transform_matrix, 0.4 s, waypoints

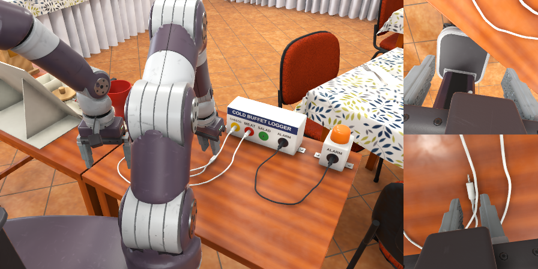R 492 -261 61, 22 -13 -97, -49 -87 1, 27. L 351 -9 124, 0 0 -100, 0 -100 0, 94. Base. Camera -280 -277 674, 81 4 -59, 4 -100 -2
right matrix: 0.843 -0.493 0.216 0.492 -0.475 -0.870 -0.132 -0.261 0.253 0.009 -0.967 0.061; gripper: 0.027
left matrix: 1.000 0.000 -0.002 0.351 0.000 -1.000 0.002 -0.009 -0.002 -0.002 -1.000 0.124; gripper: 0.094
base: 0.000 0.000 0.000

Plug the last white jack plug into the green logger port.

right matrix: 0.843 -0.492 0.219 0.495 -0.475 -0.871 -0.126 -0.265 0.253 0.002 -0.967 0.058
left matrix: 1.000 0.000 -0.001 0.351 0.000 -1.000 0.001 -0.009 -0.001 -0.001 -1.000 0.124
